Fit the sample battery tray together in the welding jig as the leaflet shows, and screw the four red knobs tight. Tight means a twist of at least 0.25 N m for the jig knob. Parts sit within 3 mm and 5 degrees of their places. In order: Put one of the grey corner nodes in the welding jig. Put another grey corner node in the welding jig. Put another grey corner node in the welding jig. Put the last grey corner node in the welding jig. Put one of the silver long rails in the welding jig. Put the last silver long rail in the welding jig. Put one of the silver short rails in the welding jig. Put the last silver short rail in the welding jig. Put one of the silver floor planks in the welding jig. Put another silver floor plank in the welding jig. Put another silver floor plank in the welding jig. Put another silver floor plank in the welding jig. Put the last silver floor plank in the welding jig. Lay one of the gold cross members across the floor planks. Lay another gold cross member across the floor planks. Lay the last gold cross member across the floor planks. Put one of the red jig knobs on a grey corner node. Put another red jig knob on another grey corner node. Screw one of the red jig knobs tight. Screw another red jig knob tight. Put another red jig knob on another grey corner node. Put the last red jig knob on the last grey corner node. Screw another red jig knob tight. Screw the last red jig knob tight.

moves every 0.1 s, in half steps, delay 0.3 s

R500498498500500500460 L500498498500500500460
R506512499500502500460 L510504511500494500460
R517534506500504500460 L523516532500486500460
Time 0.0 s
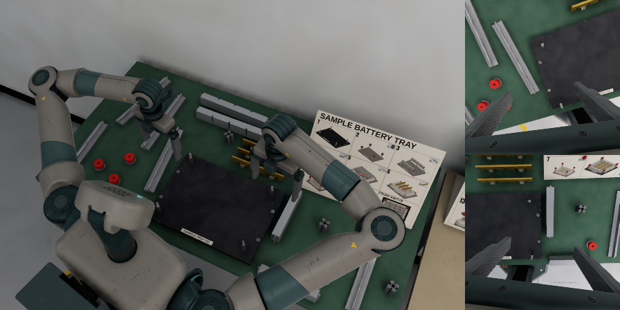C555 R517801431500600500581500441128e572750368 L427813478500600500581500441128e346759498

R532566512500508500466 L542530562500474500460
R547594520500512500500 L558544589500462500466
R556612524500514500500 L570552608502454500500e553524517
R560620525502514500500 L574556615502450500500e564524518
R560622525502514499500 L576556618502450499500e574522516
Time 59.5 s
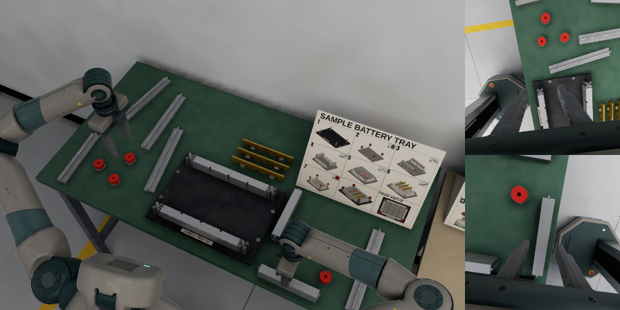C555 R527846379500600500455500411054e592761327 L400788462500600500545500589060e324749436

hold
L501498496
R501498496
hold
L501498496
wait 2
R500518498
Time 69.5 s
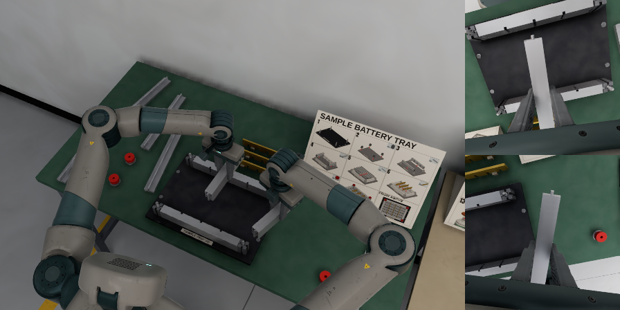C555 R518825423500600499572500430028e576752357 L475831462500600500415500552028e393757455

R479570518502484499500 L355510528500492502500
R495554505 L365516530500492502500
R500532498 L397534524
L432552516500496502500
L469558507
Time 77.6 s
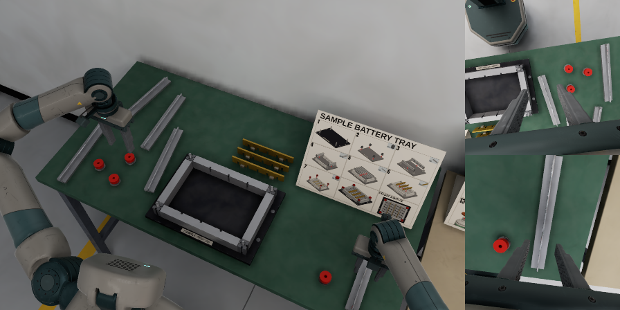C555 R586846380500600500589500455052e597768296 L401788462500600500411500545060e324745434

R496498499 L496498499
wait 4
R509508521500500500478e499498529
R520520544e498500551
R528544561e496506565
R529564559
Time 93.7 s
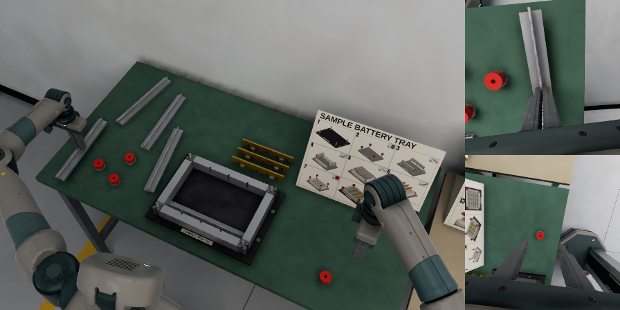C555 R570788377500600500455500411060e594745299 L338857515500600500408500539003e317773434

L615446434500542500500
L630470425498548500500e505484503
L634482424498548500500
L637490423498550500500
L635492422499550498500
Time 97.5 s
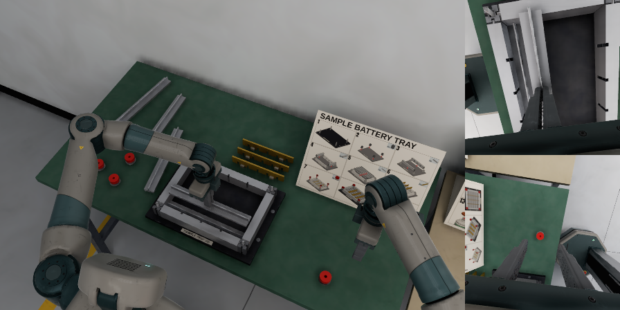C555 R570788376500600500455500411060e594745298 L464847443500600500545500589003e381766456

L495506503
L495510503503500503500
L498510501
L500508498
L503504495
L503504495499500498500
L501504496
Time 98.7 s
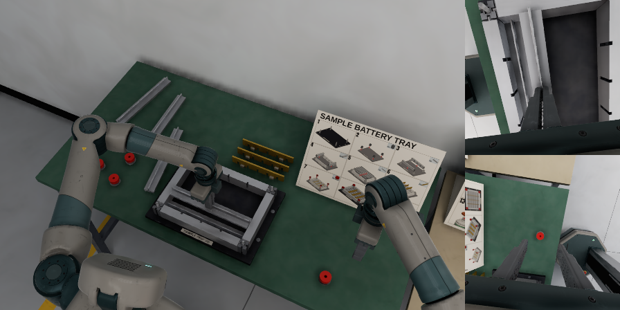C555 R570788376500600500455500411060e594745298 L465850443499600500545500589003e382768456

L496512499
L498512500
L498512500
L498512500
L496512499
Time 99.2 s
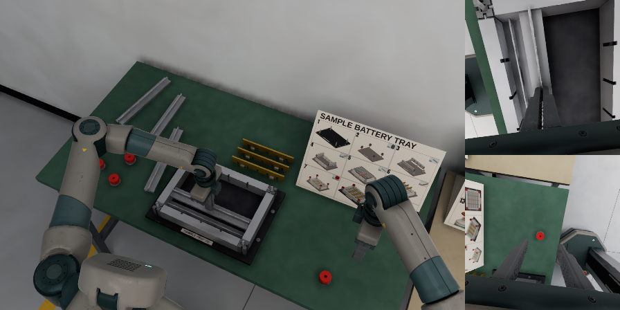C555 R570788376500600500455500411060e594745298 L464853443500600500545500589003e382770456

L496510499
L496510499
L498512500
L498512500
L497512497
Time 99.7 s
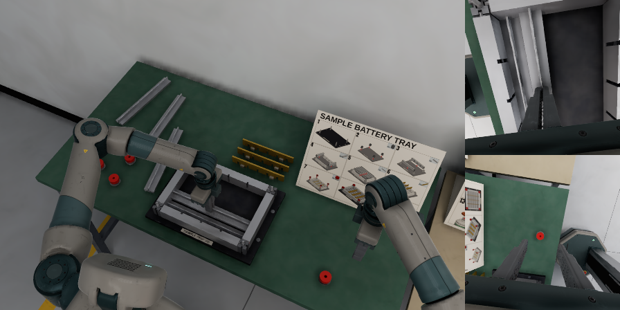C555 R570788376500600500455500411060e594745298 L464857444500600500545500589003e382772456

L495510495
L495508495
L495508495
L497504497
hold
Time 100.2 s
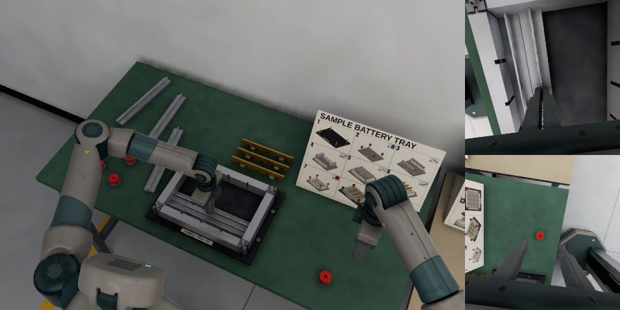C555 R570788376500600500455500411060e594745298 L464860443500600500545500589003e382774456

hold
L496500499500500500510
L496494499500500500509
L496486499
L498474500
Re501502504 L498452500e500468500
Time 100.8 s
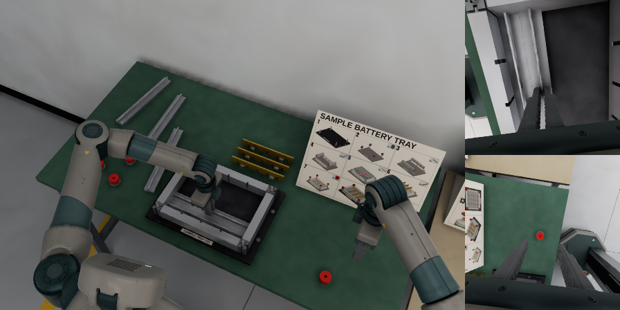C555 R570788376500600500455500411060e594745298 L464860443500600500545500589014e382774456

L493430504500504500500
L469420527500524500500
L439430557500548500500
L409454583500570500500
L393480599500582500500
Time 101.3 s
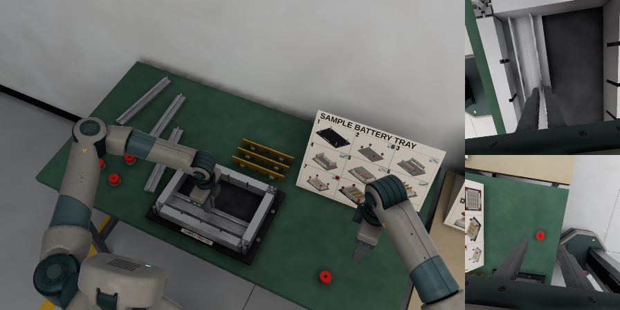C555 R570788376500600500455500411060e594745298 L464854443500600500545500589012e381770456

L388496604500588500500
L389502607500590500539e408502479
Re499498506 L390502605500592502500
L390500605501590502500
L388500604502590500500
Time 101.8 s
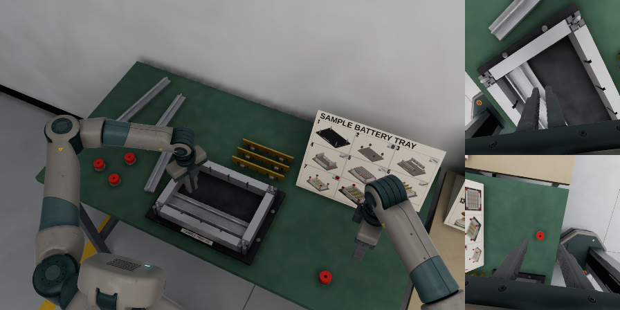C555 R570788376500600500455500411060e594745299 L447845460500600500581500559012e362766454

L391502601502588500500
L404502588500576500500
L427500569502560500500
L457500539502536500500
L479498518
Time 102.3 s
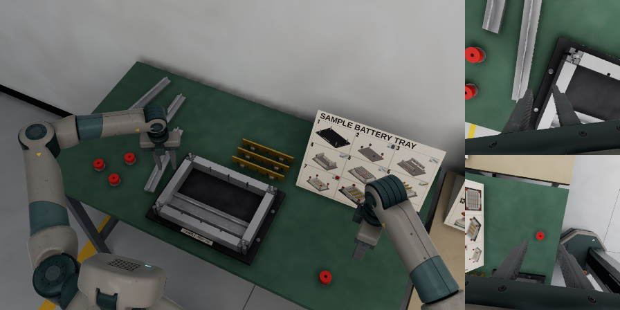C555 R570788376500600500455500411060e594745298 L424845483501600500600499496052e345766449

hold
hold
hold
hold
hold
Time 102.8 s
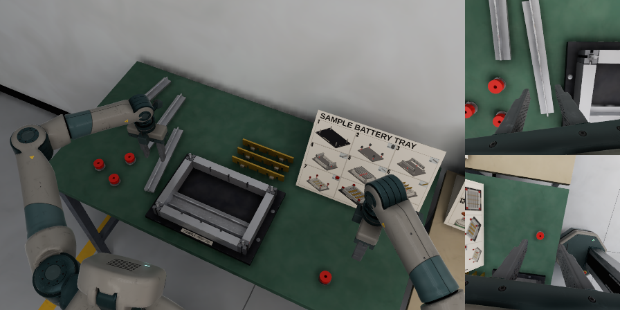C555 R570788377500600500455500411060e594745298 L414846492501600500595499469051e341767448

L501500496
L503500497
hold
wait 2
L507506522500500500478
L513518547
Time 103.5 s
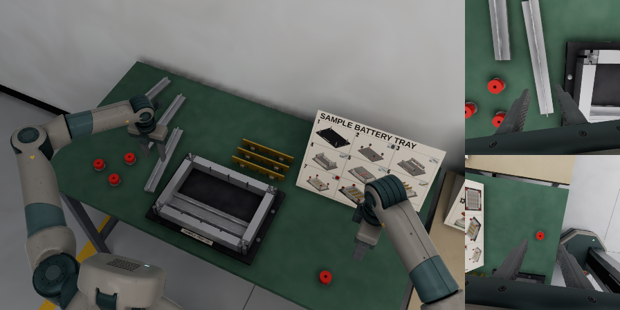C555 R570788377500600500455500411060e594745298 L414846492500600500595500470051e341767448

L520544563
L518566562
L512576544
L504572524
L501556506
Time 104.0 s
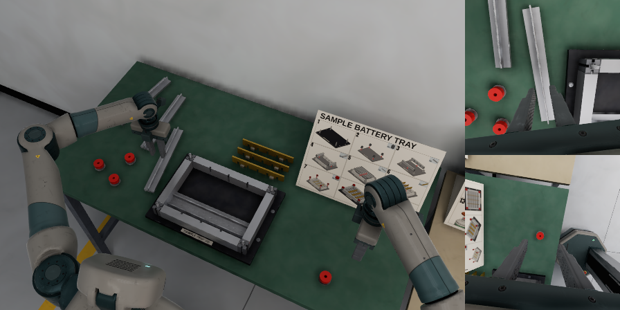C555 R570788376500600500455500411060e594745298 L416849498500600500595500470029e347769450

L498538500502500500500
L498520500
L500508500
hold
L500500498500500500470
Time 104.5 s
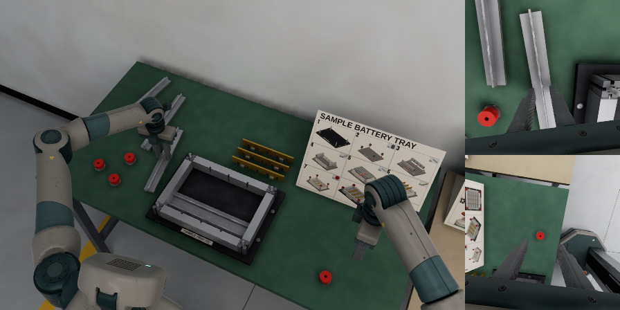C555 R570788377500600500455500411060e594745298 L418863503500600500595500470029e353776452

hold
hold
L499498498
hold
hold
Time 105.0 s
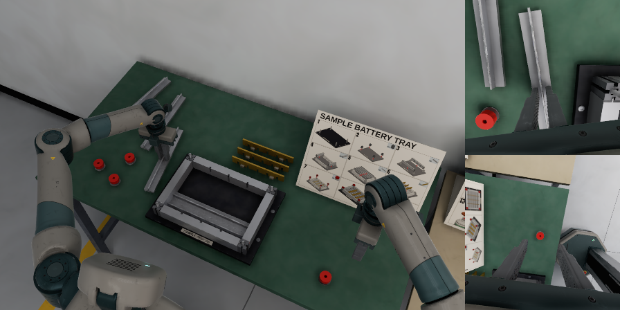C555 R570788377500600500455500411060e594745298 L418864504500600500595500470003e353777452

hold
hold
L497498497
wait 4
L499480498e502488500
L499460498e500476500
L499428498
L500404498
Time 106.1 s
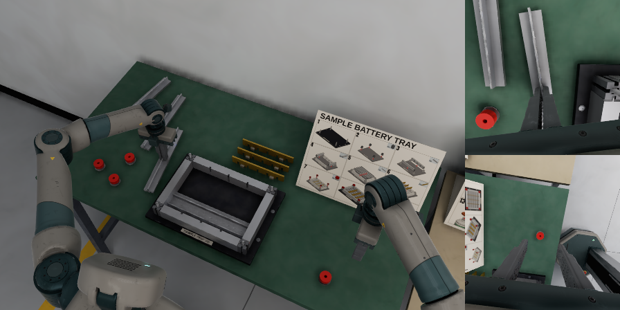C555 R570788377500600500455500411060e594745298 L418864504500600500595500470003e353777452

L509380488500492500500
L523370475500482500500
L550390448500460500500
L577426422500440500500
L596464402500426500500e545474511
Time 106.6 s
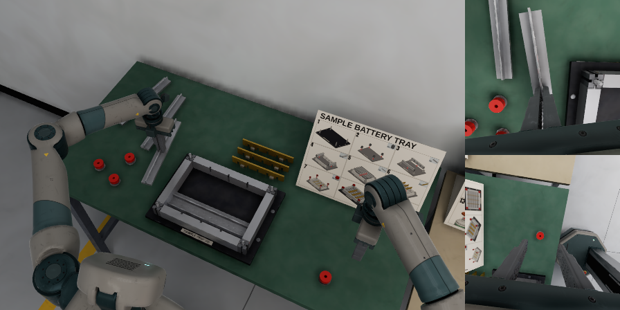C555 R570788377500600500455500411060e594745298 L418847503500600500596500472003e351770451

L605484394500420500500e554480513
L607494391498416500500e561482513
L608498389499414498500
L608498389499414498500
L605498390499416498500
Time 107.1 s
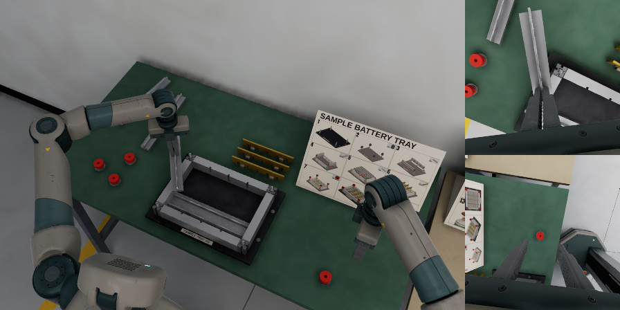C555 R570788377500600500455500411060e594745298 L436835486499600501598501518003e356761452

L605504390498416500500
L602512395498418500500e601494508
L583530413500434500500
L559546438500452498500
L530554464500474498500
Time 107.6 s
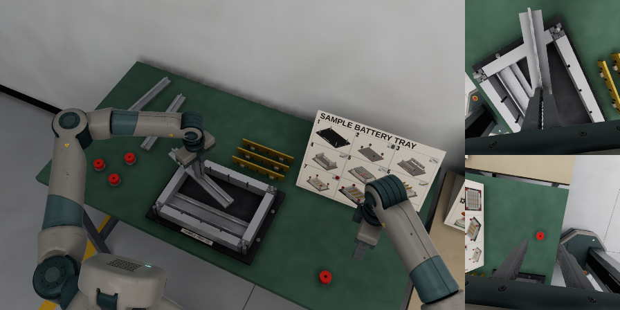C555 R570788376500600500455500411060e594745298 L459836462499600500568500573003e372759455

L512548484
L501530494500496498500
hold
hold
hold
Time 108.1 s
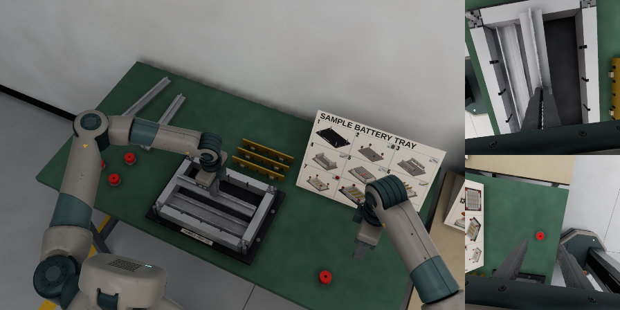C555 R570788377500600500455500411060e594745298 L469846452500600500546500589003e385762456

hold
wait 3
L496498501
hold
hold
hold
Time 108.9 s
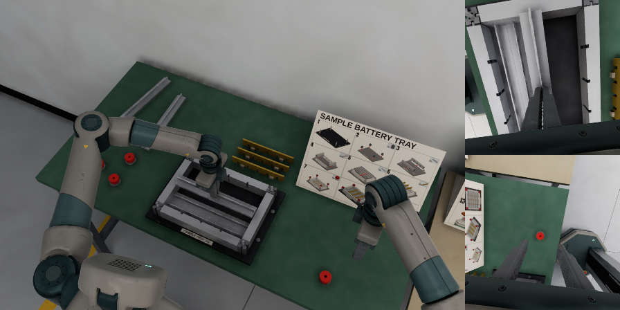C555 R570788376500600500455500411060e594745298 L469847452500600500545500589003e385763456

hold
L498498500500500502500
L497502503501500502500
L497506503
L495510503501500502500
L498510500
L500506498500500500500
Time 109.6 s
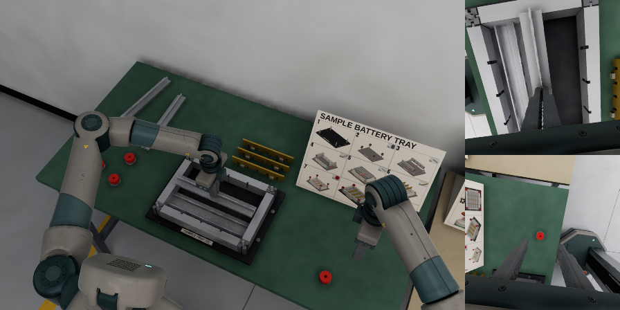C555 R570788376500600500455500411060e594745298 L469847452499600500545500589003e385763456

L505504497
L503502497499500498500
L500504498499500496500
L496506499
L496508499
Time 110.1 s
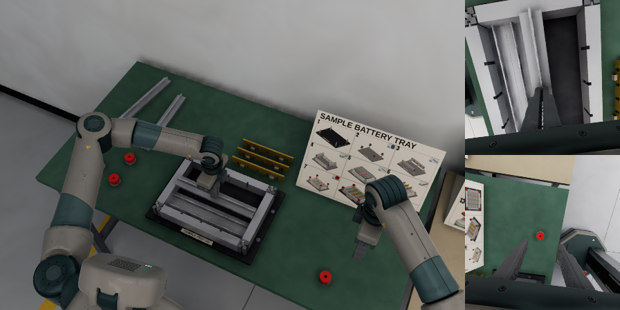C555 R570788376500600500455500411060e594745298 L469849453498600501545500589003e386765456

L496510499
L496512499
L496512499
L496512499
L498510500
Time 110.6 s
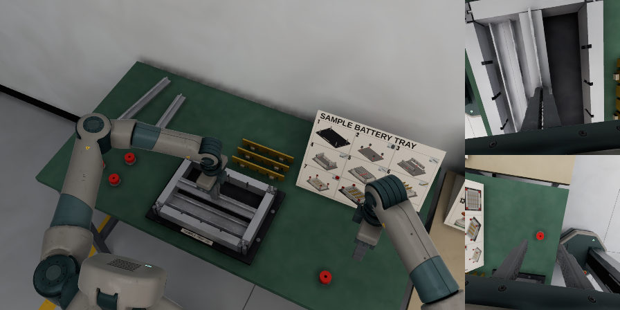C555 R570788376500600500455500411060e594745298 L469851452500600500545500589003e386766456

L498510500
L498510500
L498512500
L498512500
L498512500
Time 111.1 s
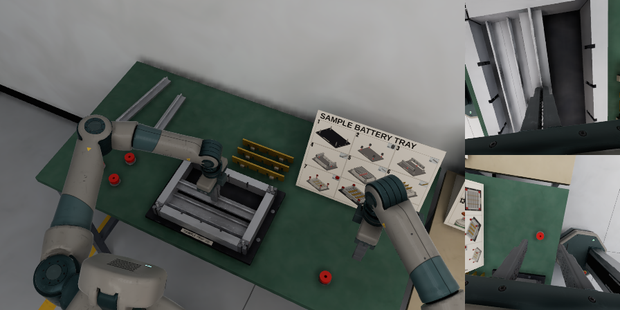C555 R570788376500600500455500411060e594745298 L469854453500600500545500589003e386768456

L496512499
L497512497
L495510495
L496510493
L495508495
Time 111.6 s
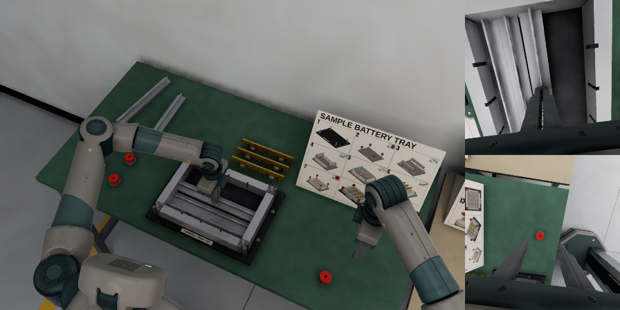C555 R570788376500600500455500411060e594745298 L469858453500600500545500589003e386770456

L497508497
hold
hold
L496500499500500500510
L496496499500500500509
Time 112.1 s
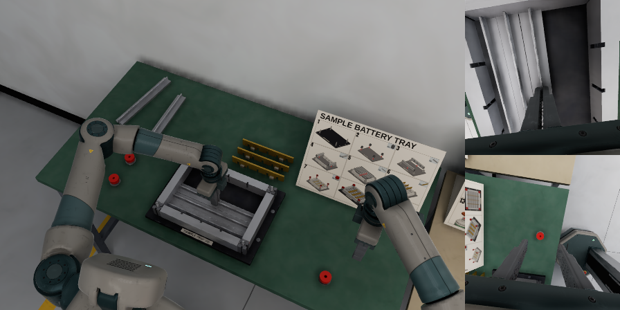C555 R570788376500600500455500411060e594745298 L469860452500600500545500589003e386772456

L496488499
L498476500
L498452500
L493430502500498500500e494456499
L471418524500486500500
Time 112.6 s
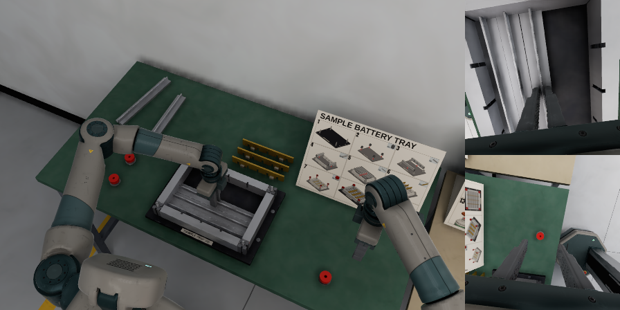C555 R570789376500600500455500411060e594745298 L468860452500600500545500589012e386772456

L444420552500470500500
L418438581500456500500
L402458595500448500500
L394474604500444500500
L392480605500442500539
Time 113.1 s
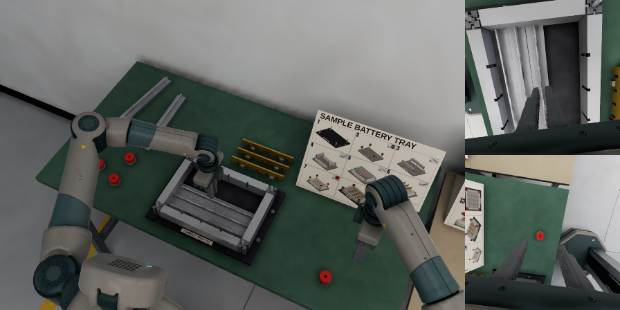C555 R570788376500600500455500411060e594745298 L465847455500600500539500592012e381763456

L392482605500442500500e429494487
L392482605500442500500
L394482606500442500500
L394482606500442500500
L394482606501442502500
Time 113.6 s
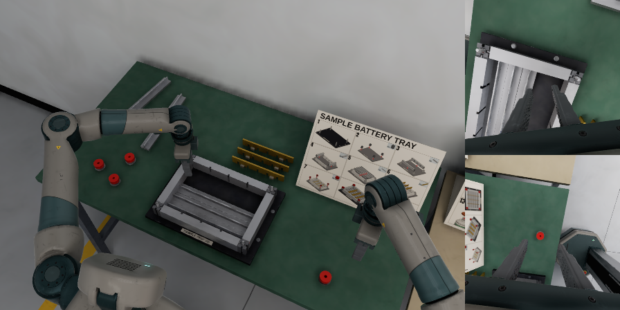C555 R570788377500600500455500411060e594745298 L444840477500600500500500600052e362761454

L392482605501442502500
L394482604501442502500
L394482604502442500500e496498499
L394486604502442500500e506502501
L396492602502444500500e521504507
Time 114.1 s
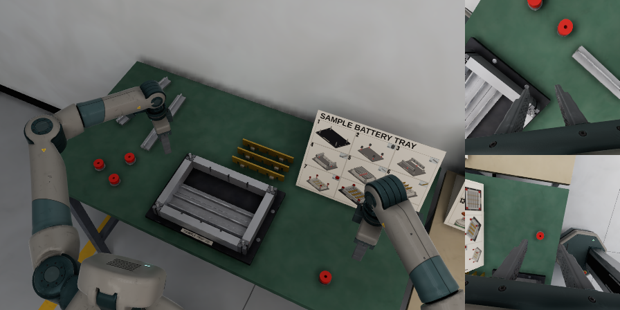C555 R570788377500600500455500411060e594745298 L422837500500600499458501591051e352761451

L415508584501454502500
L438520559501468502500
L468520531503482503500
L486512513
hold
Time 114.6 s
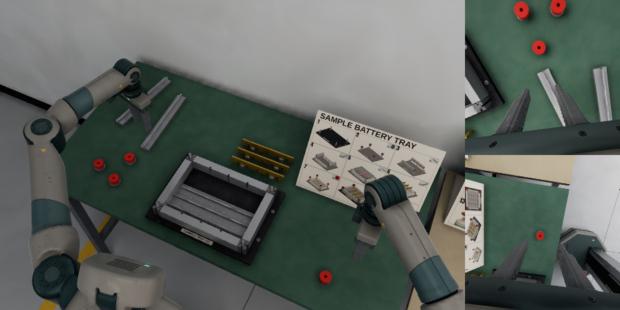C555 R570788377500600500455500411060e594745298 L400835522501600499425502566051e352762451

hold
hold
hold
hold
L501498496
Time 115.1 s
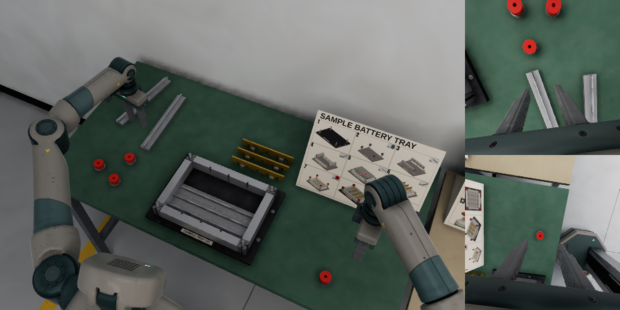C555 R570788376500600500455500411060e594745298 L396838527500600500420500559051e354764452

hold
L501496496
hold
hold
hold
hold
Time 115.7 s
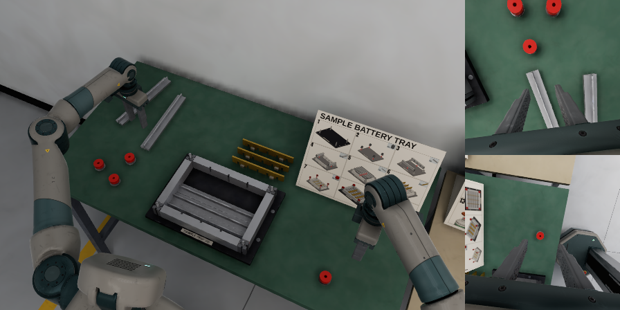C555 R570788377500600500455500411060e594745298 L396838526500600500420500560051e354764452

B506504500
B516511500
B528519501
B538526501
L497508505 B546531501
B551535501
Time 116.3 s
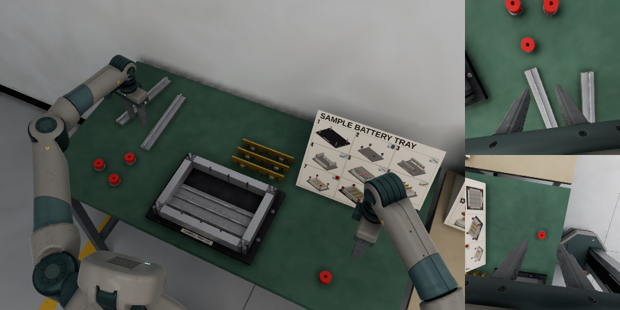C555 R570788380500600501455500411060e594745302 L396836530500600501420499560051e354763455

B553536501
B552535501
B547532501
B540528501
B532521501
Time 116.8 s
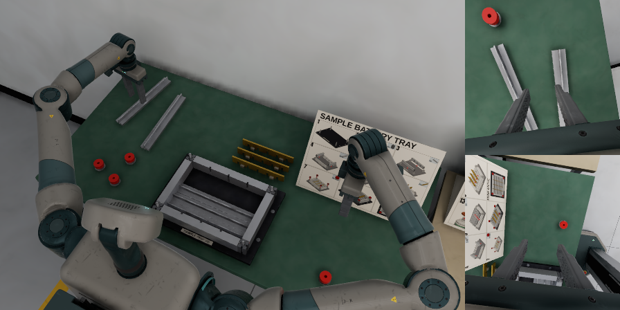C555 R565788411500600500455500410060e590745330 L391838560500600500419500559051e350764483

B521514501
B509506501
hold
hold
hold
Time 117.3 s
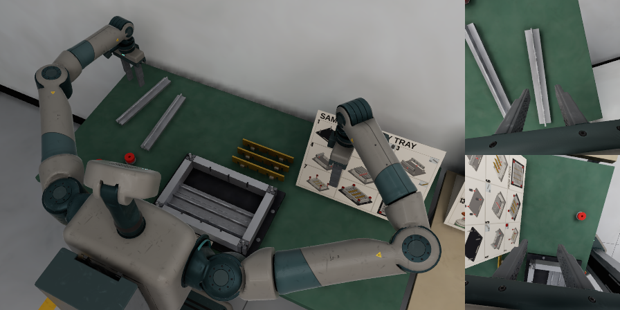C555 R562788432500600500456500410060e587745353 L387838581500600500419500559051e345763505

hold
hold
hold
hold
hold
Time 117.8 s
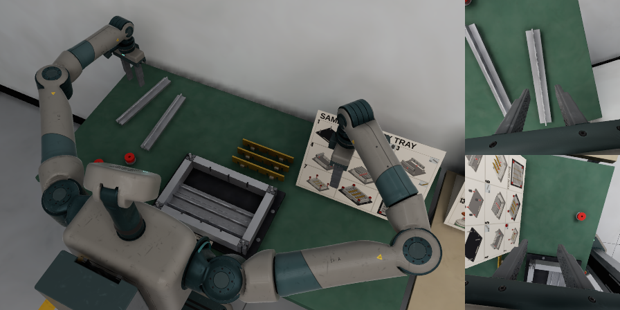C555 R562788431500600500456500410060e587745353 L387838580500600500419500559051e346764505

hold
hold
hold
L503518497500500500478
L507538498
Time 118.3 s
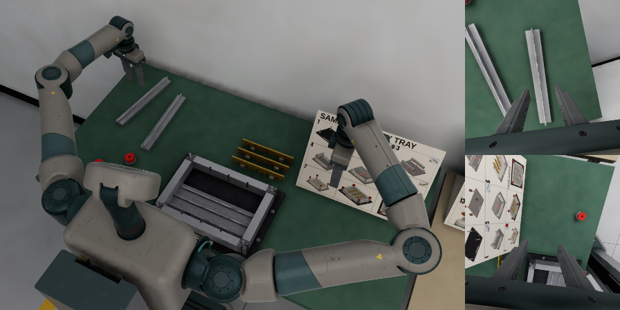C555 R562788431500600500456500410060e587745354 L387838580500600500419500559051e346763505

L509564496500502500500
L513576499
L511584497
L511582499
L505574497
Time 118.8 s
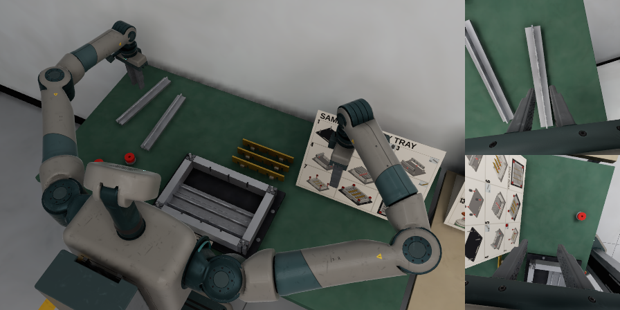C555 R562788431500600500456500410060e587745354 L389845580500600500420500559029e347766506

L503560497
L501544496
L500528498
L499516498
hold
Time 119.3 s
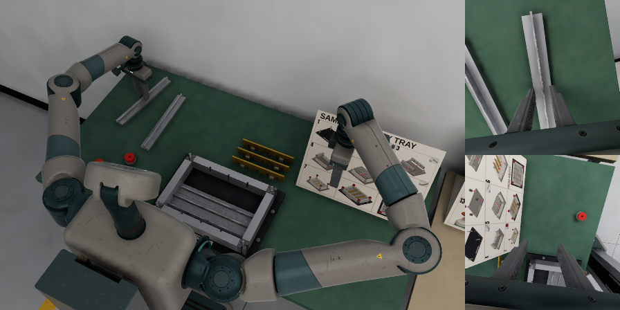C555 R562788432500600500456500410060e587745354 L390861580500600500420500560029e350775507

hold
L499498498500502500470
hold
hold
hold
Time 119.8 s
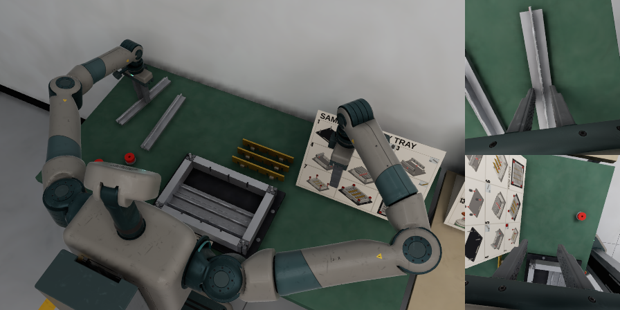C555 R562788432500600500456500410060e587745354 L390864580500600500420500560027e350777507

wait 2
L500480498
L500458498
L500428500
L502408492
L524404463500510498500
L549416428500524500500
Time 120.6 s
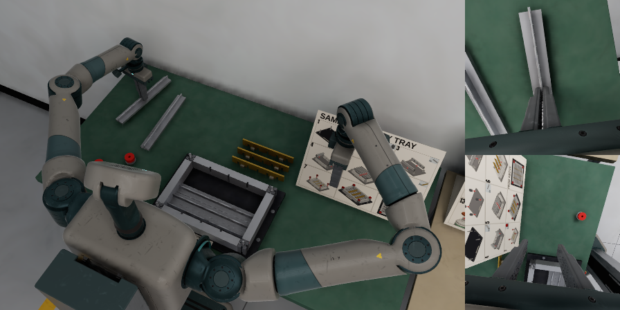C555 R562788432500600500456500410060e587745354 L391861580500600500420500560003e350776507

L571438396500534500500e464456487
L583458380498540500500
L587472375498542500500
L589480372496542499500
L589482372498542500500
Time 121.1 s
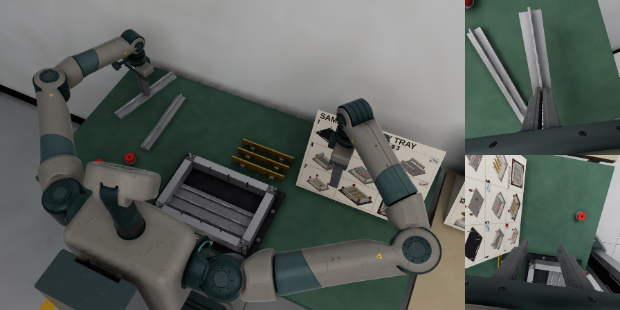C555 R562788431500600500456500410060e587745354 L399844568499600501429499570003e343766505

L589484372498542500500
L589482372498544500500e531486510
L589482372498544500500e542484513
L589482372498542500500e550484514
L589484372498542500500e562484515
